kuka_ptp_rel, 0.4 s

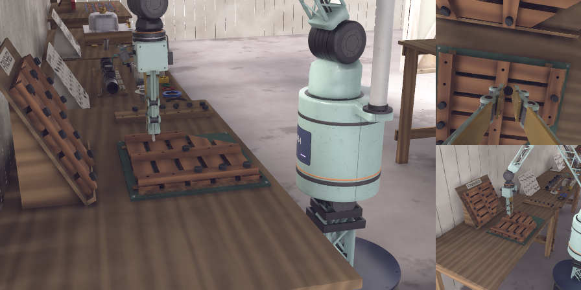R joints -18 31 116 -2 33 20, 667 199 120, 0 -2 -100, 0 -100 2, 20. Torso joints 65. Base. Camera 857 1799 613, -22 -92 -33, -97 23 -1

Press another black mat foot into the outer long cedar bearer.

PTP_REL {A1 -7.72, A2 1.45, A3 -3.36, A4 0.00, A5 1.90, A6 7.72}
GRIP(0.0)
